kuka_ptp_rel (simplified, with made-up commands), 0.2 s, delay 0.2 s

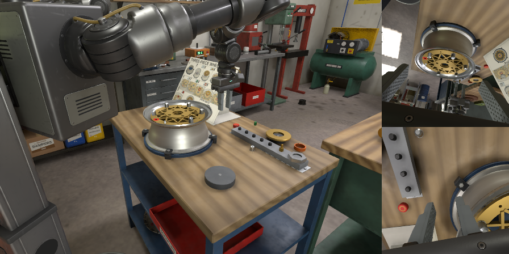R joints 114 40 -126 101 -66 13 82, 531 -343 159, 1 0 -100, -91 42 0, 32. L joints 104 32 -92 89 -66 41 51, 535 110 307, -21 -60 -77, 94 -33 0, 110. Torso joints 795. Base. Camera -295 -621 477, 80 42 -43, 46 -89 -1

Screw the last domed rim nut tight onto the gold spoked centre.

R: PTP_REL {A1 -3.39, A2 3.63, A3 0.49, A4 -2.13, A5 0.49, A6 -2.70, A7 -21.22}
L: PTP_REL {A1 -0.01, A2 0.06, A3 0.06, A4 0.14, A5 0.02, A6 -0.06, A7 0.08}
